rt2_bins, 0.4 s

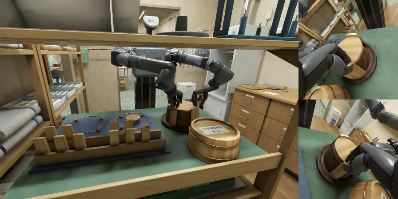R 565 35 938, -7 13 -99, -60 79 14, 6, tips 17 36 124, 24 58 125, 6 57 125, -14 42 56. L 556 200 937, 0 -3 -100, 58 82 -3, 5, tips 17 -35 123, 24 -58 124, 6 -56 125, -14 -43 56. Base. Camera 1245 -277 1227, -92 22 -32, 23 97 1

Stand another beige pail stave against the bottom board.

0 128 128 127 128 128 128 232 126 115 132 129 137 131 128 136 132 128 128 128 128 128 127 128 128 128 232 127 140 132 129 121 130 128 121 131 128 128 128 128 128 128
